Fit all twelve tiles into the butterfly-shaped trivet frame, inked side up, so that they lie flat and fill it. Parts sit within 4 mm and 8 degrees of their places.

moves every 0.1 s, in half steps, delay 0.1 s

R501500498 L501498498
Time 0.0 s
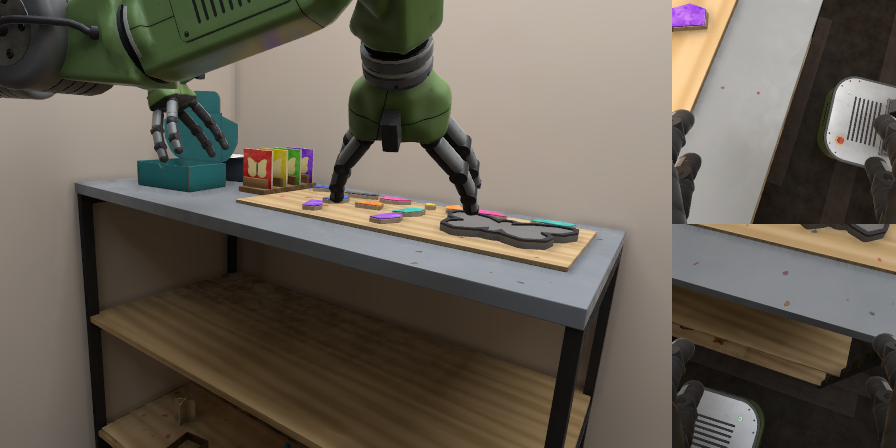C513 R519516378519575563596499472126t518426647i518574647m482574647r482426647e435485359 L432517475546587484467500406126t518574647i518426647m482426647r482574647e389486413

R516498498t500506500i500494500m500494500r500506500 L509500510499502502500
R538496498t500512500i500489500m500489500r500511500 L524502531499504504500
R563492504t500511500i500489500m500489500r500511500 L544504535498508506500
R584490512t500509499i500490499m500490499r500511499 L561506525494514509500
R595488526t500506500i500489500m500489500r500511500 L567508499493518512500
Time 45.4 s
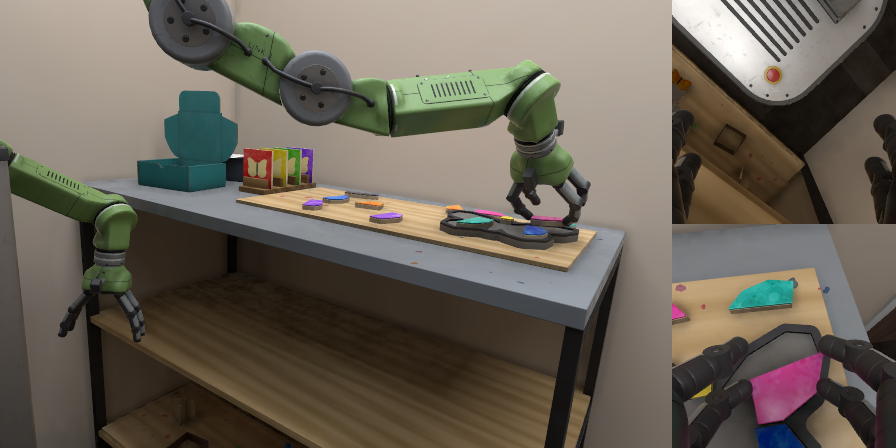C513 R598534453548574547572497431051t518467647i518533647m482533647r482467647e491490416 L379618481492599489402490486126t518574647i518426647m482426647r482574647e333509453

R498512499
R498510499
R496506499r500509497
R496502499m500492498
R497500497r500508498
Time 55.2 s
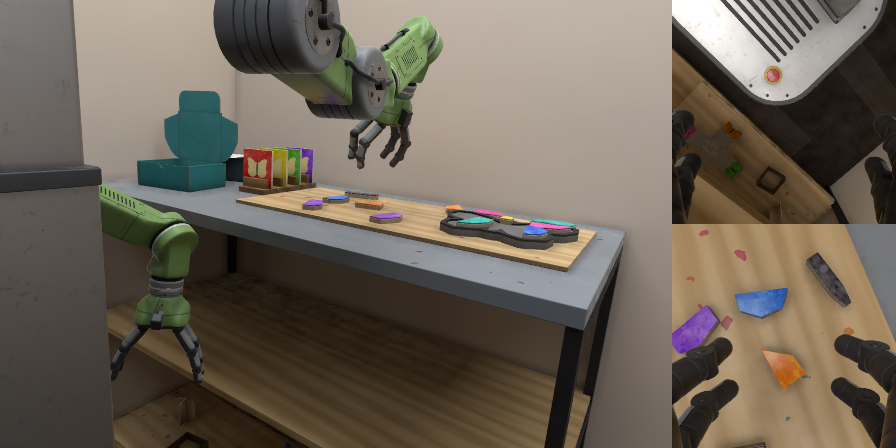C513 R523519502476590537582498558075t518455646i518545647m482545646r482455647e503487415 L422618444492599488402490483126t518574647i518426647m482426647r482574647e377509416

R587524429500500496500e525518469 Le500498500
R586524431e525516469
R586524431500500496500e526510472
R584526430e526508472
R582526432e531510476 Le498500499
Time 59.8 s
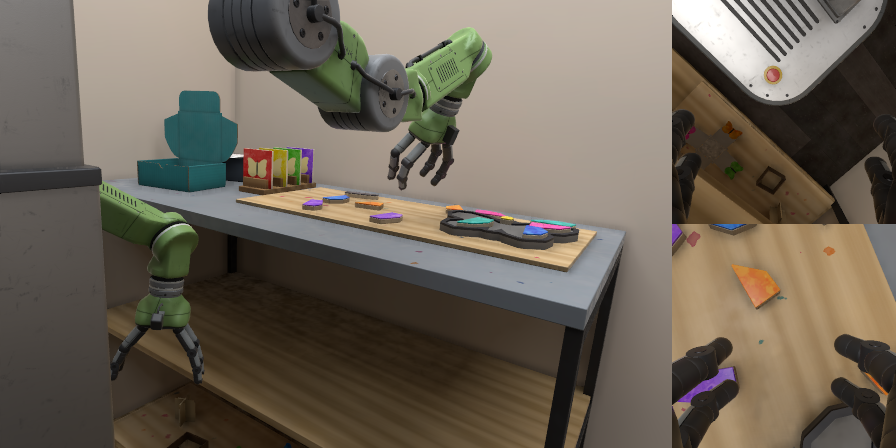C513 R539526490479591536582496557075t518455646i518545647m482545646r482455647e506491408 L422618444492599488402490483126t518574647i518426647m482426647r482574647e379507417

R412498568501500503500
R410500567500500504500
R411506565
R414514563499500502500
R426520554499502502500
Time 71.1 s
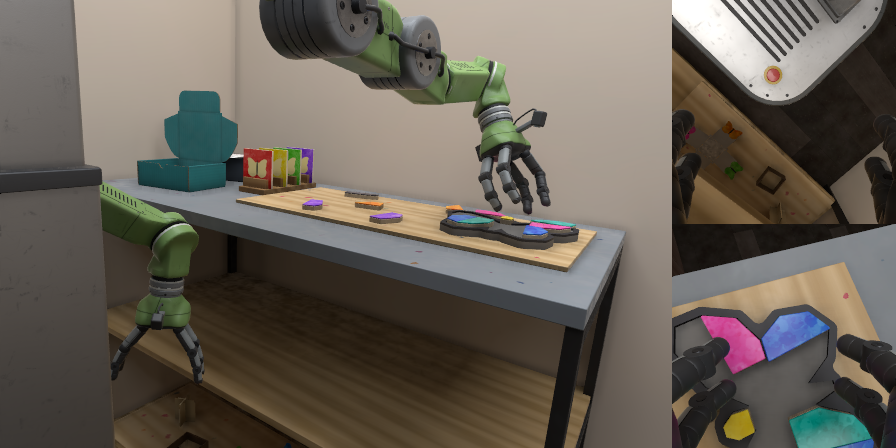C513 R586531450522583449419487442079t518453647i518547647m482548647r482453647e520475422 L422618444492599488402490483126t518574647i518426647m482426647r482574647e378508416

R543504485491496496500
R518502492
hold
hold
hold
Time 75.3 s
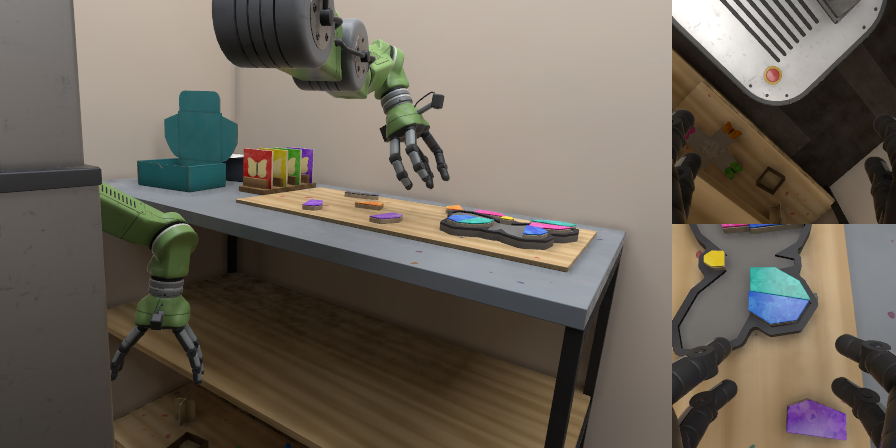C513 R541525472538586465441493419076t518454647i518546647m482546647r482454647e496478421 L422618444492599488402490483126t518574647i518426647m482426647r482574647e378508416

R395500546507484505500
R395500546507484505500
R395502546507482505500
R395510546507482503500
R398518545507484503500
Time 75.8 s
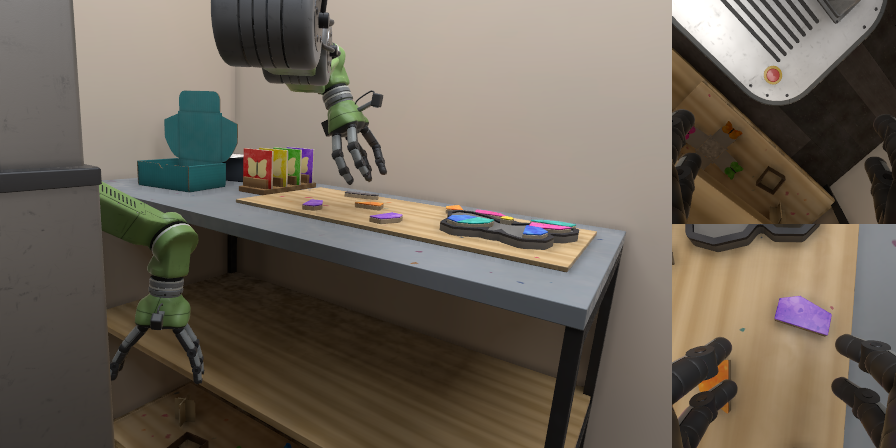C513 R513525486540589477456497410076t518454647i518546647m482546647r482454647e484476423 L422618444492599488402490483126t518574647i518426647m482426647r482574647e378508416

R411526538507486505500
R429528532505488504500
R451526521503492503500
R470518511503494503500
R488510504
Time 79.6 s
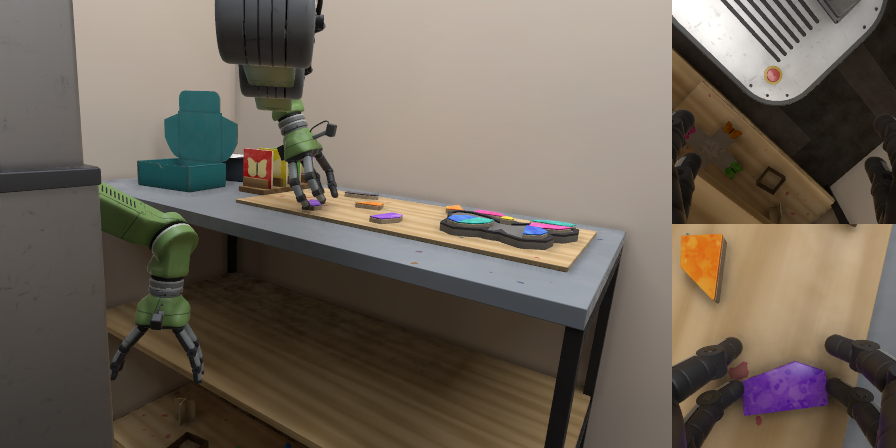C513 R493540495540590486466501406060t518462647i518538647m482540647r482460647e475481427 L422618444492599488402490483126t518574647i518426647m482426647r482574647e378508416

R501468496500502500500m500493500
R507460492500510500500
R517460490500522500500m500492500r500507499
R529466486500538500500m500492499r500508499
R542472480499554502500m500491499
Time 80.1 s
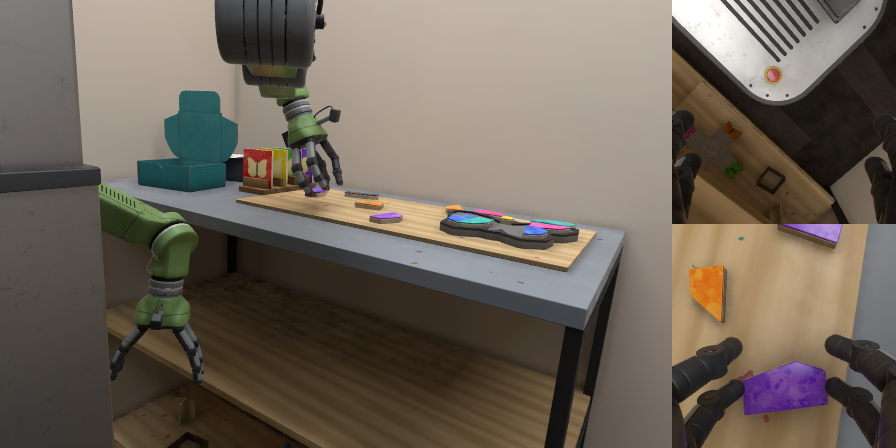C513 R495532494538591482455501410060t518462647i518538647m482540647r482460647e476477428 L422618444492599488402490483126t518574647i518426647m482426647r482574647e378508416

R550482477499566502500r500509499e536462528
R555490475500572500500m500491499e541474527
R558496474500576500500m500490499e547482521
R556496473502576501500e552486515
R556498473504576501500r500510498e554490505
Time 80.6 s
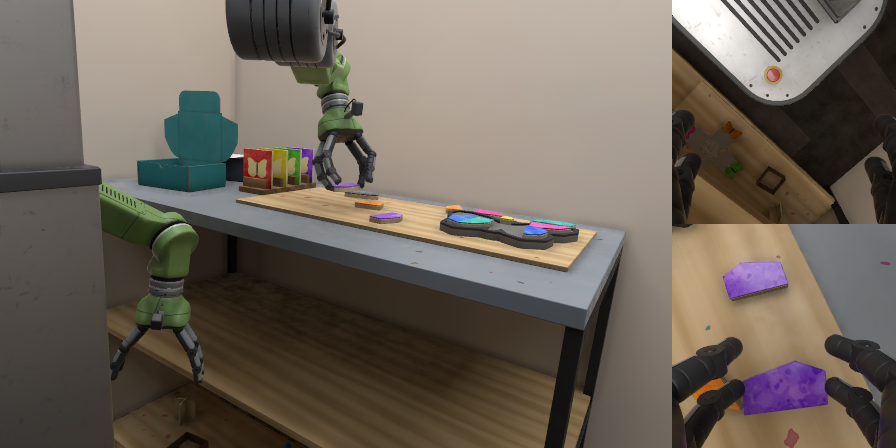C513 R509529487519591463411500455060t518462647i518538647m482540647r482460647e486468434 L422618444492599488402490483126t518574647i518426647m482426647r482574647e378508416

R555498475506578502500m500489498e555492496
R555500477506578500500r500511498e554492494
R555498477503576499500m500488498e552494493
R555498477500576500500e553496491
R556498479500576500500r500512499e552496489
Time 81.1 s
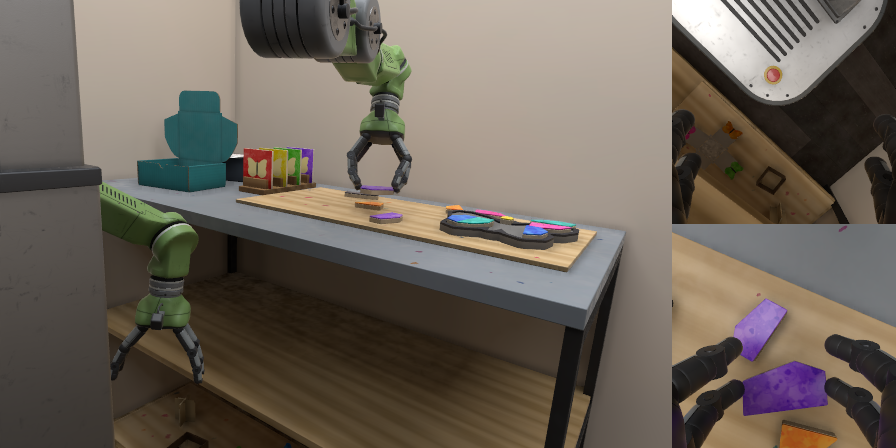C513 R523529481490592463403500526060t518462647i518538647m482540647r482460646e500466433 L422618444492599488402490483126t518574647i518426647m482426647r482574647e378508416

R555498481500576500500m500488498e550496483
R554498483500576500500e549500479
R557498482499576502500m500487498r500513498e549502479
R559498483499576504500e550502477
R559498483498576506500r500514498e547504474 Le503498503
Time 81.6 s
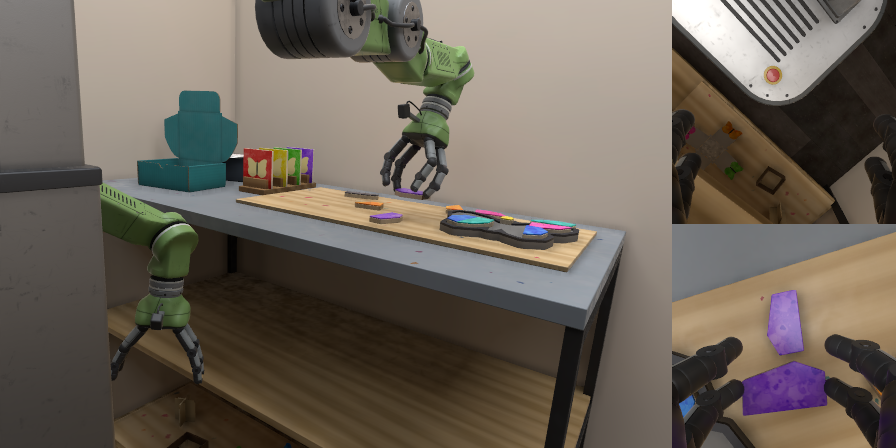C513 R538529477467592478445500583060t518462647i518538647m482539646r482460647e514466428 L422618444492599488402490483126t518574647i518426647m482426647r482574647e378508416

R558498485499576504500e541512469
R558498485499576502500m500487498r500515498e533516461
R559500483500576500500e524518458
R561496483501574498500m500486498e517514457
R561498483501576498500r500516498e513516458
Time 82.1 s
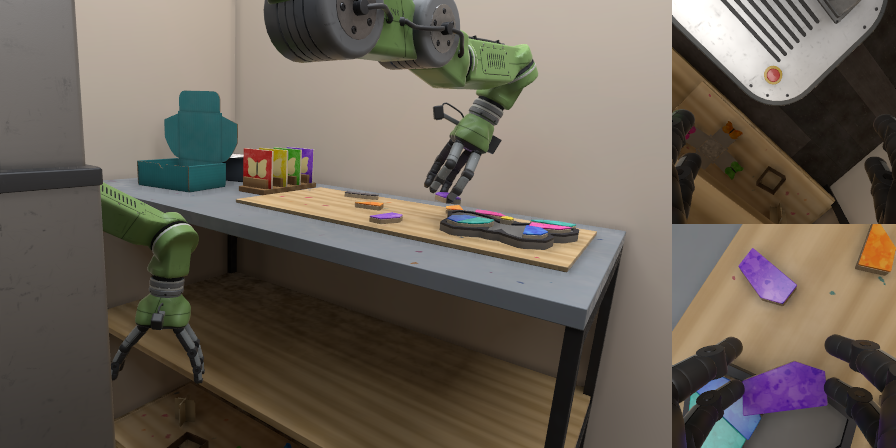C513 R554529474458590505513501599060t518462647i518538647m482539646r482460646e524468418 L422618444492599488402490483126t518574647i518426647m482426647r482574647e378508416

R561498483500576500500e508518458
R561498483500576500500
R562498484501576498500m500485498r500517498
R563498482501574498500
R563498482501576498500
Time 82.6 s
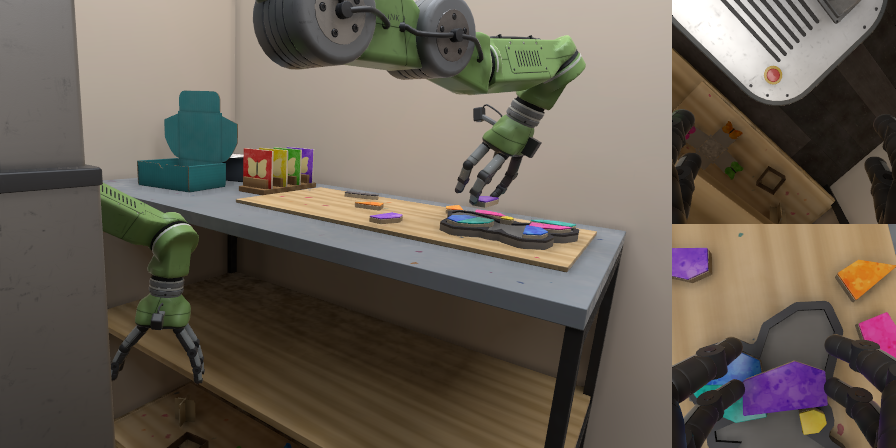C513 R572529470471591532576501566060t518462647i518538647m482539646r482460647e526473407 L422618444492599488402490483126t518574647i518426647m482426647r482574647e378508416

R561498482501576498500r500517498
R564498481501576498500m500484498r500518497
R564500481501576498500
R564504481499576497500
R562510480499574497500m500483498r500518497
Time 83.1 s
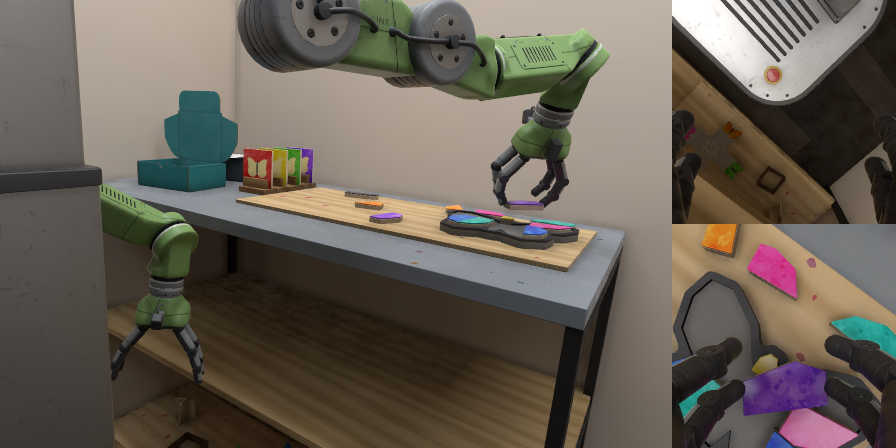C513 R590529465499591543600501500060t518462647i518538647m482540647r482461647e524476400 L422618444492599488402490483126t518574647i518426647m482426647r482574647e378508416

R555512481501564498500
R543516485501552498500r500519497e498516499 Le500498500
R528514490499536497500m500482498
R516508493499522497500
R506504496m500481497
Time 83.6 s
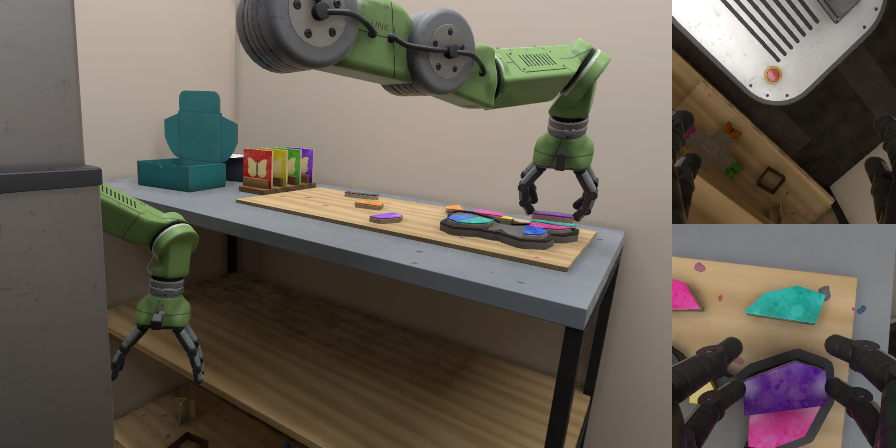C513 R604533461520591538588501452060t518462647i518538647m482540647r482461647e524479399 L422618444492599488402490483126t518574647i518426647m482426647r482574647e378508416

Rr500519497
hold
Rm500480497
Rr500520497
hold
R496498500500502500500
Rm500479496
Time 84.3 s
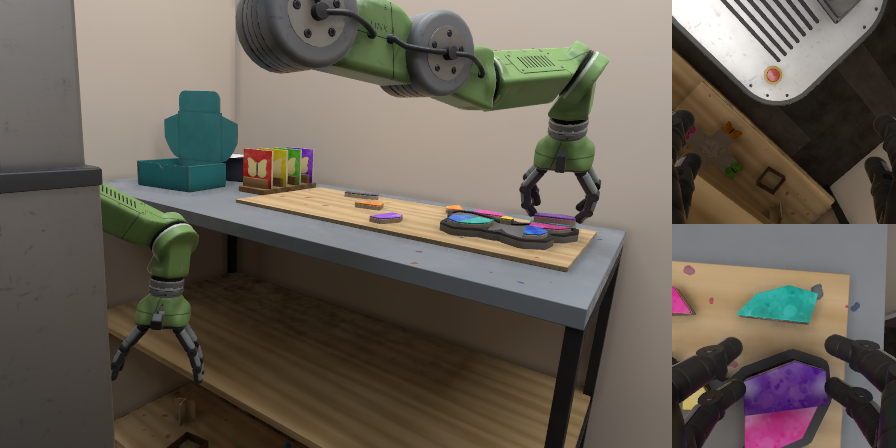C513 R604534461521590537587500450060t518462647i518538647m482540647r482461647e524479399 L422618444492599488402490483126t518574647i518426647m482426647r482574647e378508416

R496496500
Rr500520496
Rm500478496
Rr500521496
R498500499t500497500i500503500m500481496r500518497
R498502499498498499500
R496504499i500502500
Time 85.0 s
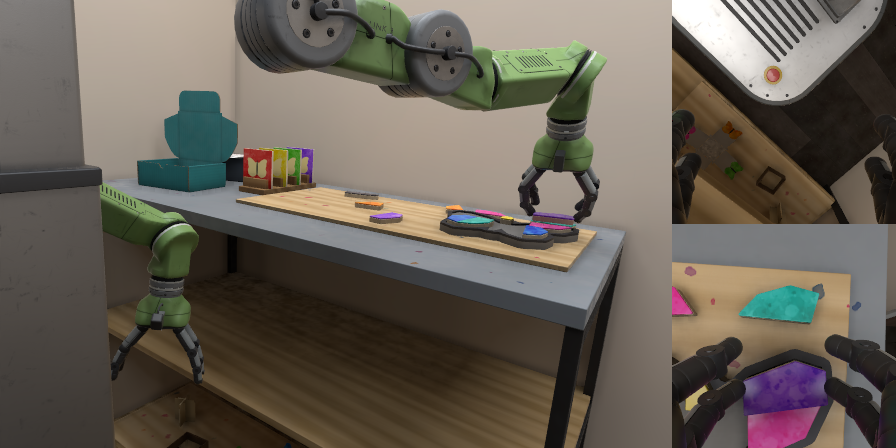C513 R604534461521590537586500450061t518462647i518538647m482539647r482461647e524479399 L422618444492599488402490483126t518574647i518426647m482426647r482574647e378508416

R496510499m500482497r500517497
R498514499
R499512497
R499506497m500483497r500517497
hold
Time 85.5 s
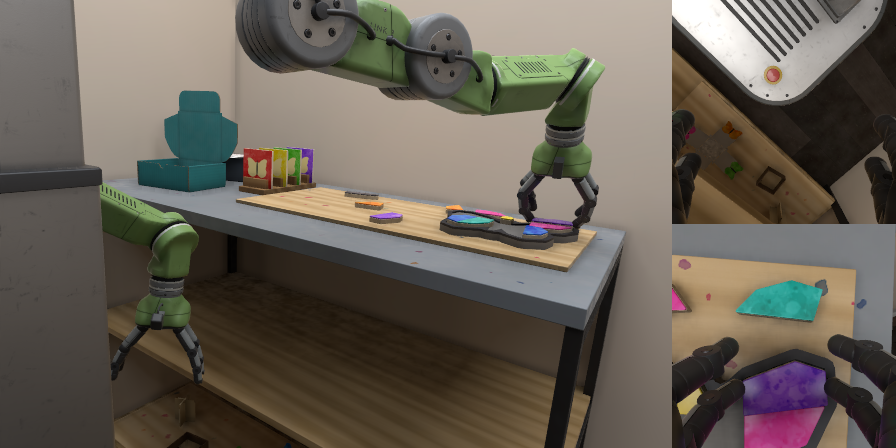C513 R604537461521591536587500451065t518460647i518540647m482539646r482461647e524480400 L422618444492599488402490483126t518574647i518426647m482426647r482574647e378508416

hold
Rt500495500i500505500m500489498r500511498
Rt500491500i500510500m500495500r500505499
Ri500509500m500497500r500503499
Rt500495500m500499500r500502500
Rm500501500r500501500
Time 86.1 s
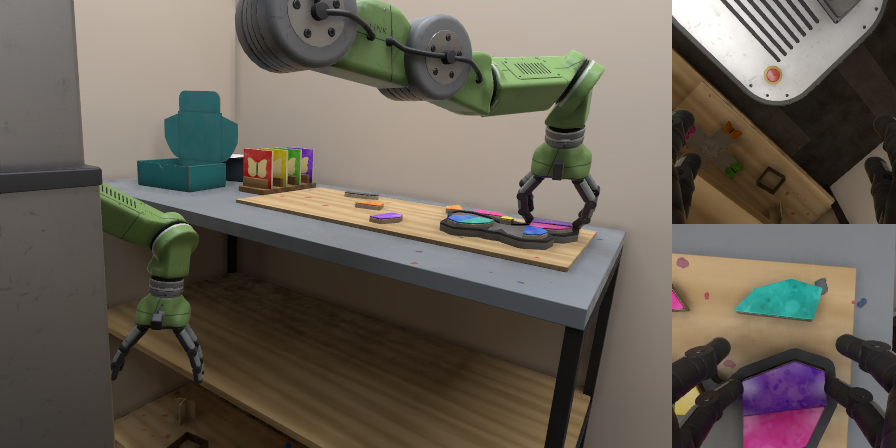C513 R604537461521591536587500451080t518452647i518548647m482539646r482459646e524480400 L422618444492599488402490483126t518574647i518426647m482426647r482574647e378508416

Rm500503500r500499500
Rm500504501r500498500
Rm500505501r500496500
Rm500506501r500494501
Rm500506500r500493500
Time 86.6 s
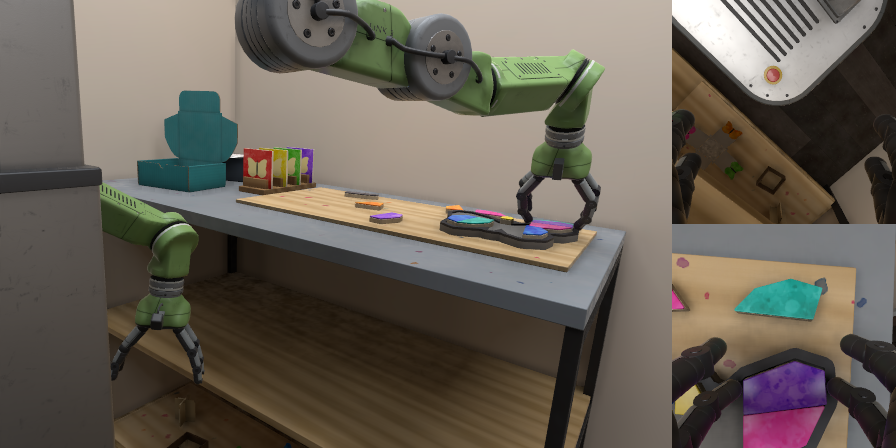C513 R604537461521591536587499450083t518450647i518550647m482543647r482457646e524480400 L422618444492599488402490483126t518574647i518426647m482426647r482574647e378508416

Rm500505499r500492500
Rr500492500
R497496501t500504500i500498500m500498500r500501500
R497482501t500506500i500495500m500495500r500505500
R499468502r500505500
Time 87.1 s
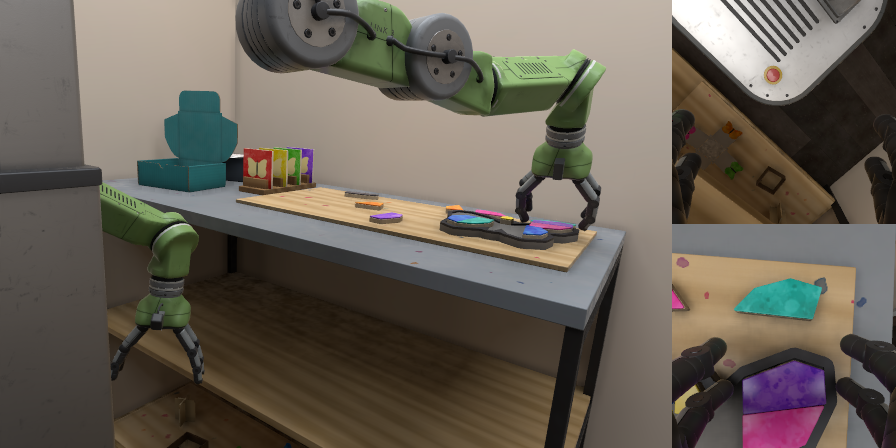C513 R604537461521591536587500451083t518451647i518549647m482549647r482451647e524480400 L422618444492599488402490483126t518574647i518426647m482426647r482574647e378508416

R503468508503506499500i500495500m500496500r500504500
R510474517508516497500r500502500
R521484534512530492500t500501500
R528492548513540488500t500502500i500494500m500493500r500506500
R529500551513540488500t500501500i500499500m500499500r500501500
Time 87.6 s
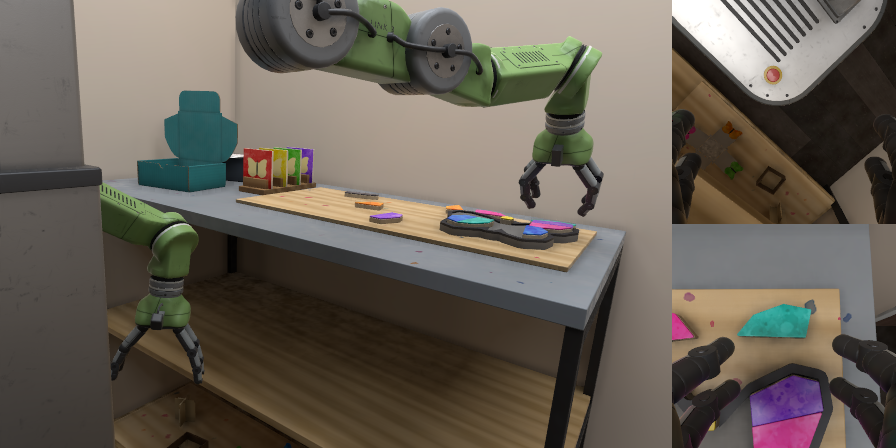C513 R607531465528588538580500440071t518456647i518544647m482544647r482457647e524478401 L422618444492599488402490483126t518574647i518426647m482426647r482574647e378508416

R525508545512536487500r500499500
R517508533509528489500i500502500
R509506521508518490500m500502500
hold
R500500500501502498500
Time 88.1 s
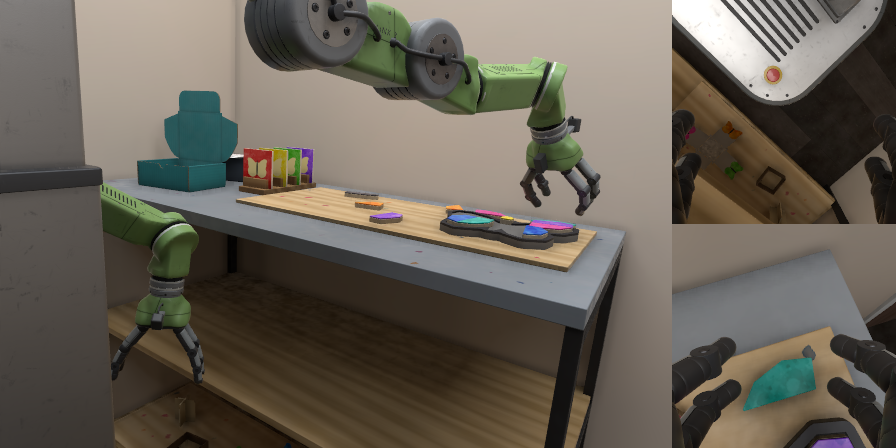C513 R614532476546581535560500420069t518457647i518542647m482542647r482457647e523480407 L422618444492599488402490483126t518574647i518426647m482426647r482574647e378508416

hold
hold
hold
hold
R498518499501502498500
R498536499
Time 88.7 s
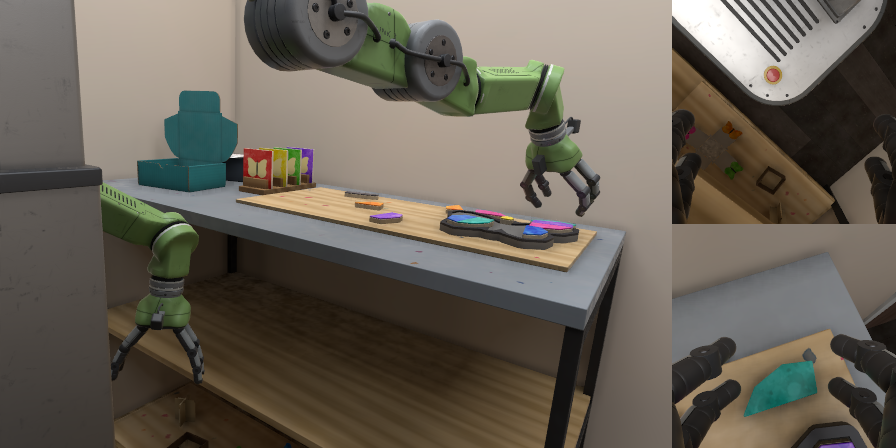C513 R614532476547581535559500419069t518457647i518542647m482543647r482457647e523480407 L422618444492599488402490483126t518574647i518426647m482426647r482574647e378508416

R498538499
R498526499
R498512499
hold
hold
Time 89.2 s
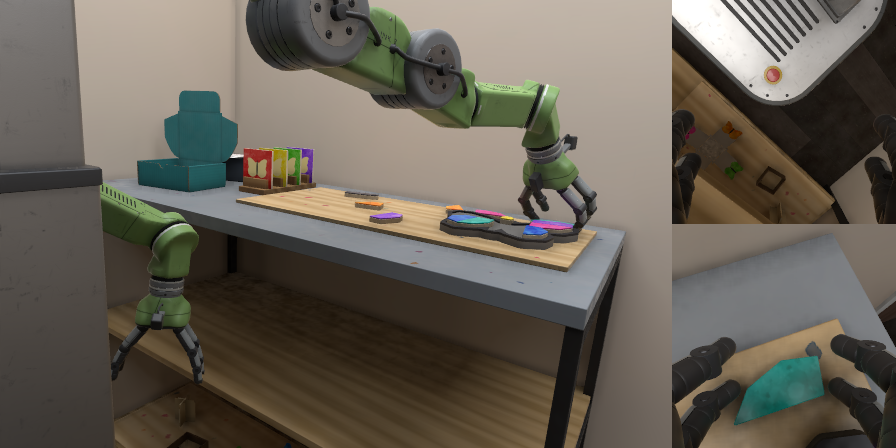C513 R614540476548581534558500419069t518457647i518542647m482543647r482457647e523483407 L422618444492599488402490483126t518574647i518426647m482426647r482574647e378508416

hold
Rt500505500i500495500m500495500r500505500
hold
Rt500505500i500495500m500495500r500505500
Rt500504500i500496500m500495500r500505500
Rt500503499i500495499m500495499
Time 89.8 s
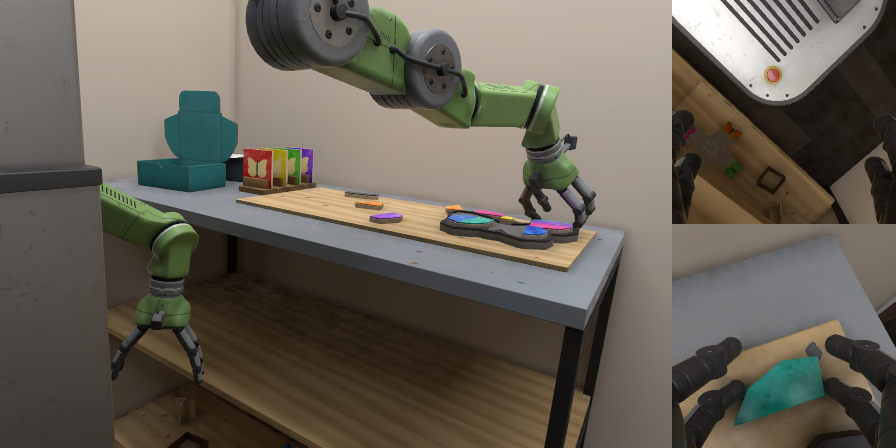C513 R614540476548581535558500419060t518462647i518538647m482539647r482461647e523483407 L422618444492599488402490483126t518574647i518426647m482426647r482574647e378508416

Rt500505499i500493499m500492499r500507499
Ri500494499r500507499
Rt500504500i500494500m500492499r500509499
Rt500498501i500503501m500498500r500503500
hold
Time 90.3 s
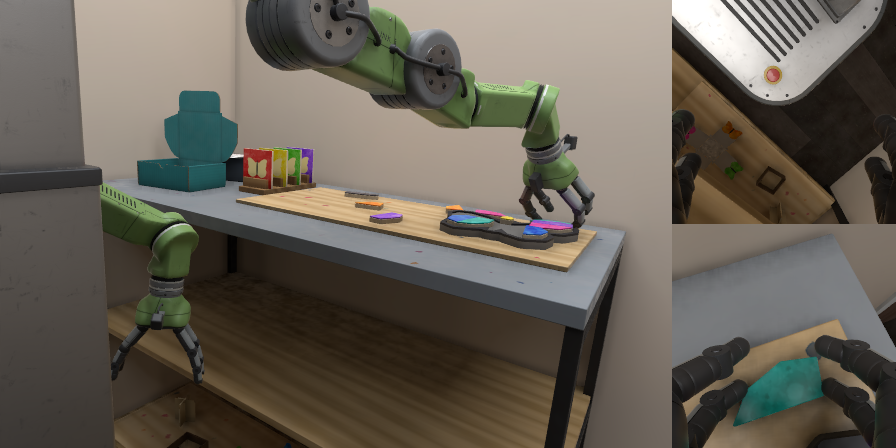C513 R614540476548581535558500419046t518468646i518530646m482537646r482463646e523483407 L422618444492599488402490483126t518574647i518426647m482426647r482574647e378508416

Rm500497500r500503500
Rt500499500m500496500r500504500
hold
Rm500495500r500505500
hold
Rm500494500r500506500
hold
Rm500493499r500506499
Rr500507499
hold
R498490499m500493499
R498476499m500492499r500508499
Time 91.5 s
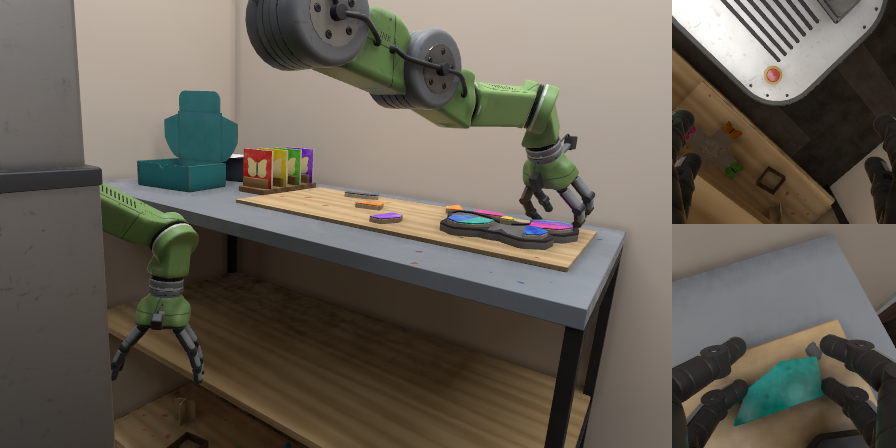C513 R614540476548581535558500419053t518465647i518534647m482537647r482463647e523483407 L422618444492599488402490483126t518574647i518426647m482426647r482574647e378508416

R495462496500496500500
R489458491500486500500
R481460484500474500500m500491498r500509498
R473466476500460500500
R464476471499446502500
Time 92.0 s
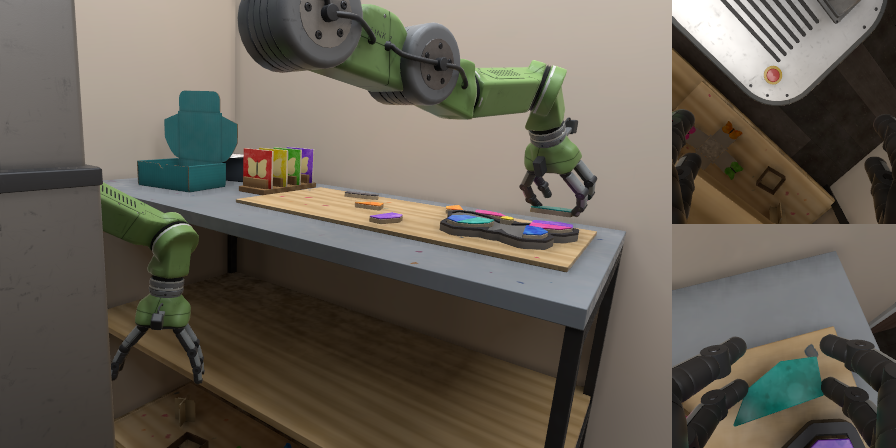C513 R612532475544580539566500425054t518465647i518534647m482537647r482463647e521481404 L422618444492599488402490483126t518574647i518426647m482426647r482574647e378508416

R460486466499438502500
R457494463501432503500m500490499r500510499
R455498462501430503500
R455500462501430503500
R455498462501432503500m500489499
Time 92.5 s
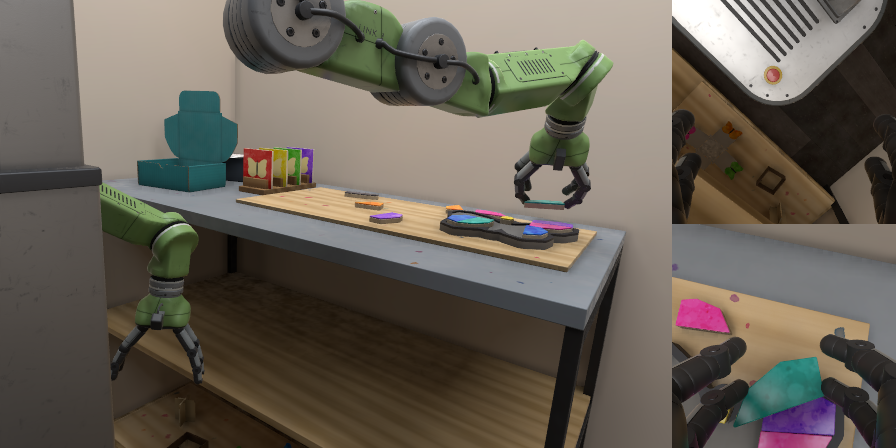C513 R600528466516581557596500473054t518465647i518535647m482537647r482464647e522482396 L422618444492599488402490483126t518574647i518426647m482426647r482574647e378508416

R455498462499432502500m500489498r500511498
R453498462499430502500
R454502460499430504500m500488498
R454506460499430504500
R459510464497436501500r500512498e530484510 Le500498500
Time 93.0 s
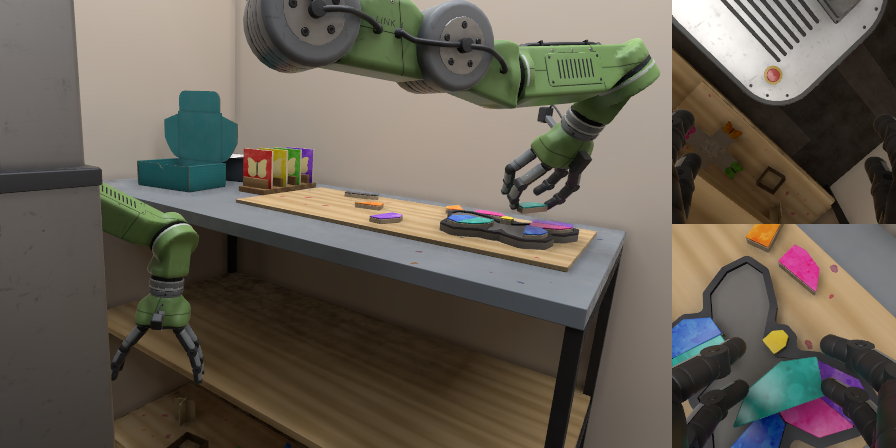C513 R587529456479581555594501535054t518465647i518535647m482536647r482464646e529477393 L422618444492599488402490483126t518574647i518426647m482426647r482574647e378508416

R463516470496446500500
R471516475497460501500m500487498
R481512484499472502500
R489506491501484503500
R493502495r500513498
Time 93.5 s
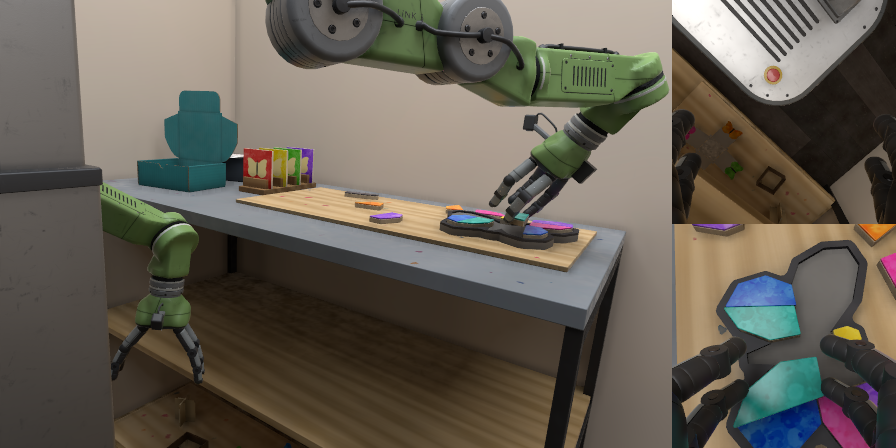C513 R579533449457581540570502571054t518465647i518535647m482536647r482464646e534475395 L422618444492599488402490483126t518574647i518426647m482426647r482574647e378508416

Rm500486498
hold
hold
R497500501t500497500i500503500m500489498r500511499
R497502501498502499500r500510499
R497508501
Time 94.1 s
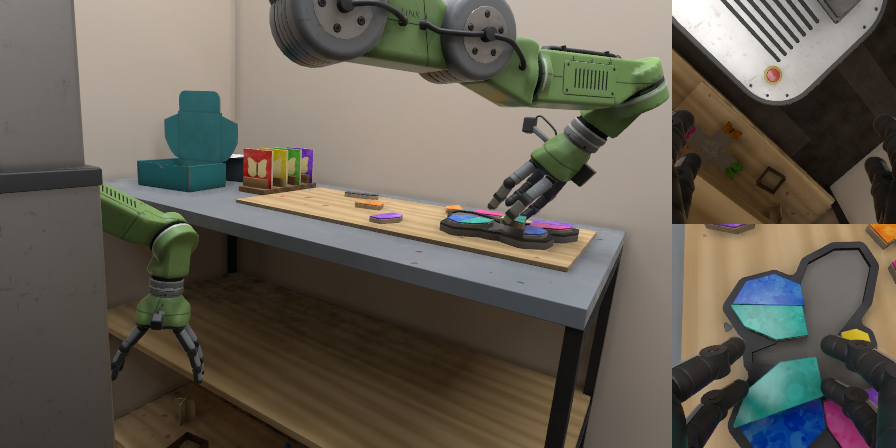C513 R578533448455581539568502573056t518464647i518536647m482536647r482464647e534474396 L422618444492599488402490483126t518574647i518426647m482426647r482574647e378508416

R496514500
R496514499m500490499
R498510499
R499504497500500500500m500491499r500510499
R497500497500498500500
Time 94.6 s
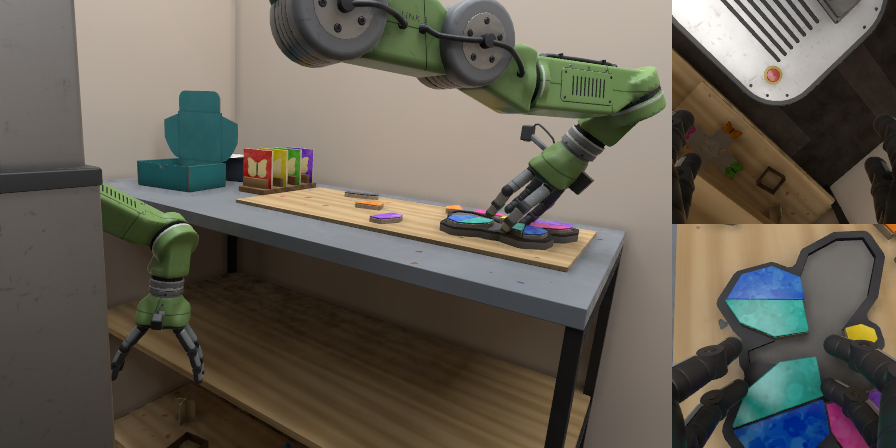C513 R578537448456581539569503573059t518462647i518537647m482536647r482463647e534476396 L422618444492599488402490483126t518574647i518426647m482426647r482574647e378508416

R497500497
Rm500491498r500509498
hold
Rm500491498r500508499
Rt500498500i500503500m500494499r500505499
R499498497t500496500i500504500m500496499r500503500
R499498497500498500500m500497499r500502500
Rt500498500m500497499r500501500
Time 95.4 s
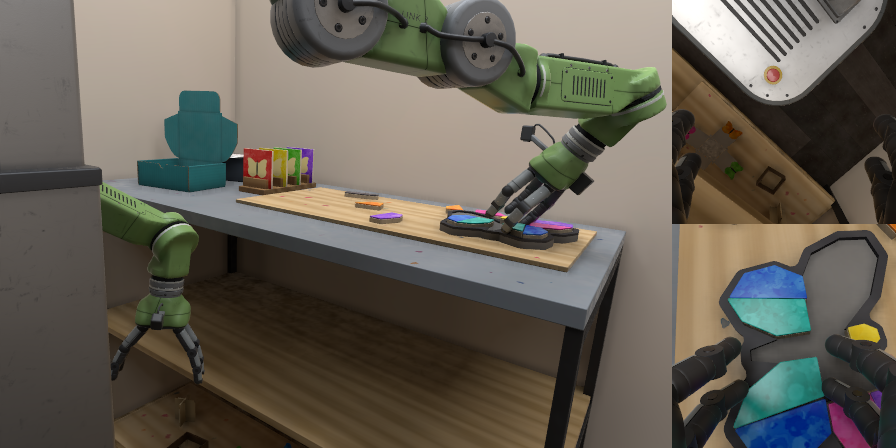C513 R578537448455581538568503573063t518461647i518539647m482537646r482464646e535476396 L422618444492599488402490483126t518574647i518426647m482426647r482574647e378508416

Rm500498500r500501500
Rm500499500r500501500
Rr500499500
Rm500500501
Rm500501500r500498500
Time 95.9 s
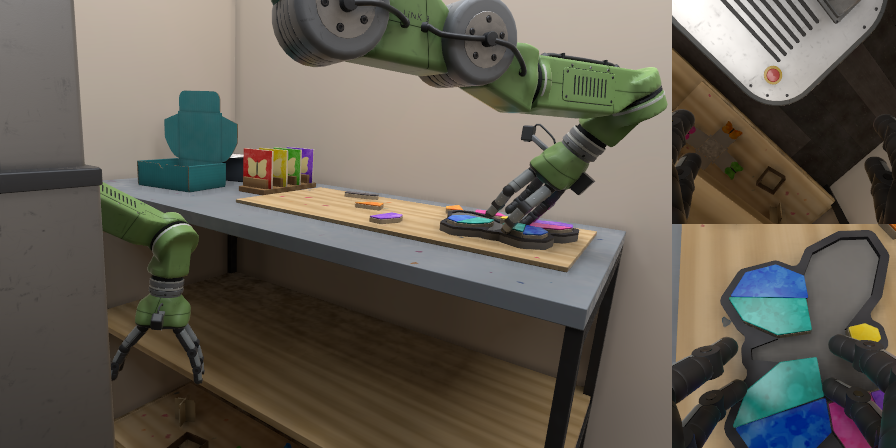C513 R578537448455581538567503574066t518459647i518541647m482538646r482462646e535476396 L422618444492599488402490483126t518574647i518426647m482426647r482574647e378508416

hold
Rm500502500r500498500
Rm500503500r500498500
hold
R498494499t500503500i500497500m500497500r500503500
R498476499t500508500i500492500m500495500r500509500
R498458499500502500500t500511500i500489500r500511500
